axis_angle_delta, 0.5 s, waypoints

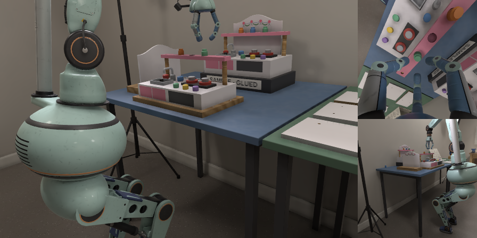R 370 -153 1008, 0 -1 -100, 99 12 0, 41, tips 0 -28 146, 24 14 146, -25 14 146. Base. Camera -454 -860 1060, 65 69 -32, 71 -70 -7

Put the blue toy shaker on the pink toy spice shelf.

position: 0.0 0.0 -0.1; rotation: 0.43 -0.63 0.64 0.8; gripper: 4.1; thumb: 0.0 -0.1 0.0; index: 0.1 0.0 0.0; middle: 0.0 0.0 0.0
base: 2.3 0.3 -0.3
